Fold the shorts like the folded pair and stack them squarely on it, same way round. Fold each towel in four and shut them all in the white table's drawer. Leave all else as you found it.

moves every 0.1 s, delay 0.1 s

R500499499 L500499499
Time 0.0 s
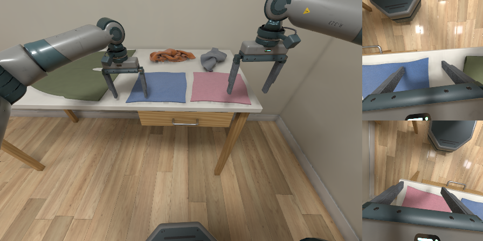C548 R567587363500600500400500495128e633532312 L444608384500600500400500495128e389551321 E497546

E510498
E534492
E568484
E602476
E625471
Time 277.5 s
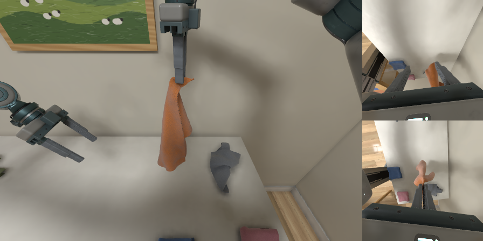C539 R503548349501600500528500596005e580502320 L419608335557582500500500600085e342568260 E500538

hold
hold
hold
hold
hold
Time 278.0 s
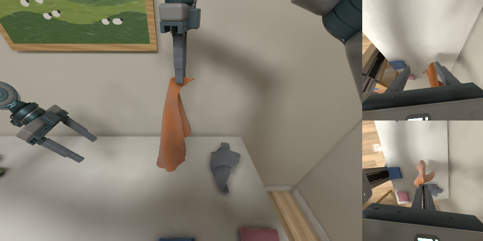C539 R503548349501600500528500596005e580502320 L419608335557582500500500600085e342568260 E500538

hold
R502499498500507501500
R502499498500515501500
R502498498500521501500
R501498499500523500500
R501499499500524500500
R501499499500525500500
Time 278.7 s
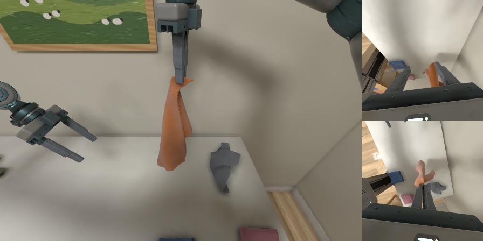C539 R503548349500600500548500588005e580501318 L419608335557582500500500600085e342568260 E500538

R501499499501525500500
R502499498501525500500
R502499498501525500500
R501499498500525501500
R501499499500524501500e497492494
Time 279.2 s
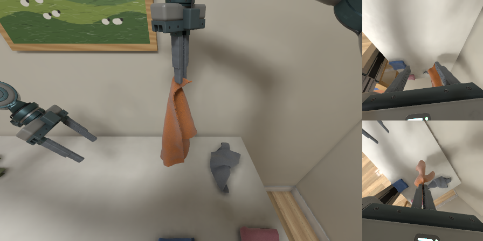C539 R503548349500600500576500565005e581498316 L419608335557582500500500600085e342568260 E500538

R501499499500524500500
R501499499500524500500
R501498499500524500500
R501498498500524500500
R502499498500525500500
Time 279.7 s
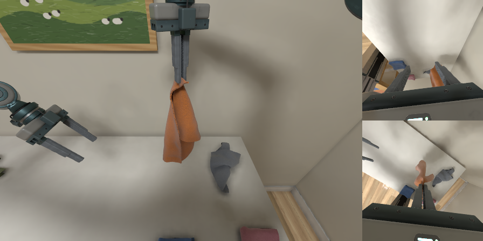C539 R503548349500600500593500536005e580494313 L419608335557582500500500600085e342568260 E500538

R502499498501525500500
R502499499501524500500
R501499498501524500500
R501499499500524500500
R501499499500525500500
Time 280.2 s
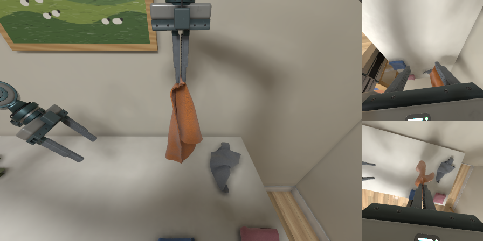C539 R503548349500600501600500502005e579491311 L419608335557582500500500600085e342568260 E500538

R502499499500524500500
R502499498500524501500
R502499498500523501500
R501499499501517500500
hold
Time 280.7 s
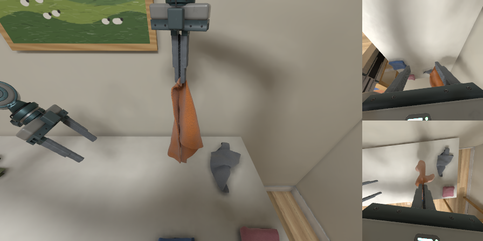C539 R503548349500600500595500469005e579488308 L419608335557582500500500600085e342568260 E500538

R501499499
R501499498500501500500
hold
R502499498
hold
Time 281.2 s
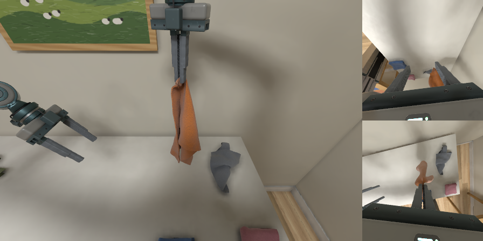C539 R503548349501600501593500464005e578488308 L419608335557582500499500600085e342568260 E500538

hold
R502499500
hold
hold
hold
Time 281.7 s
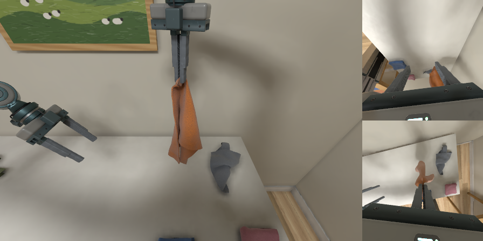C539 R503548349500600500593500464005e578488308 L419608335557582500500500600085e342568260 E500538

hold
hold
hold
hold
hold
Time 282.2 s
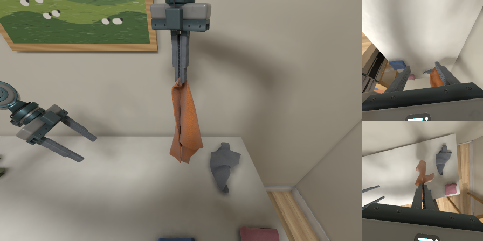C539 R503548349500600500593500464005e578488308 L419608335557582500500500600085e342568260 E500538

hold
hold
hold
hold
hold
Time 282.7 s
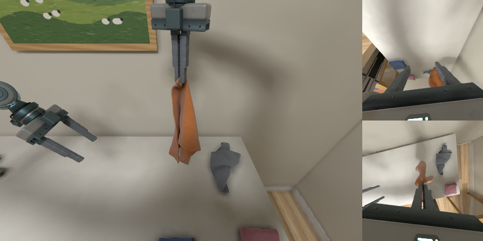C539 R503548349500600500593500464005e578488308 L419608335557582500500500600085e342568260 E500538

hold
hold
hold
hold
hold
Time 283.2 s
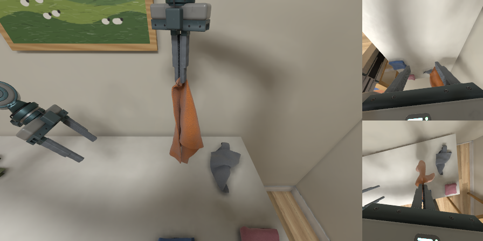C539 R503548349500600501593500464005e578488308 L419608335557582500500500600085e342568260 E500538

hold
hold
hold
hold
hold
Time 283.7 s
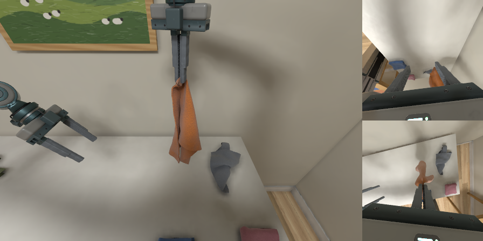C539 R503548349500600501593500464005e578488308 L419608335557582500500500600085e342568260 E500538

hold
hold
hold
hold
hold
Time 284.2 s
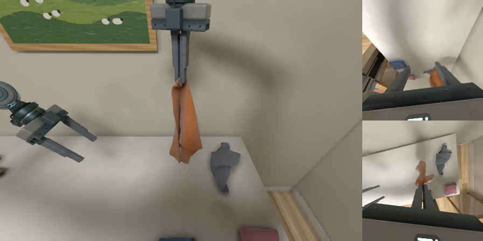C539 R503548349500600500593500464005e578488308 L419608335557582500500500600085e342568260 E500538

hold
hold
hold
hold
hold
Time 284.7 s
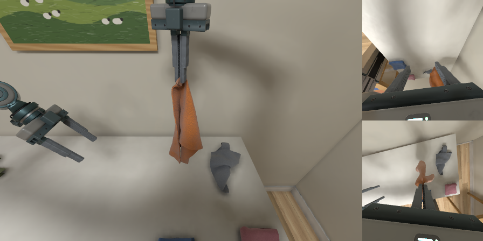C539 R503548349500600501593500464005e578488308 L419608335557582500500500600085e342568260 E500538

hold
hold
hold
hold
hold
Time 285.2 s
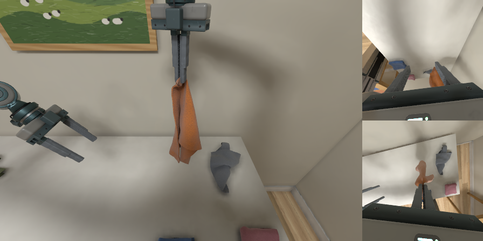C539 R503548349500600501593500464005e578488308 L419608335557582500500500600085e342568260 E500538

hold
hold
hold
hold
hold
R502499501500505500500 L512503502502497497460
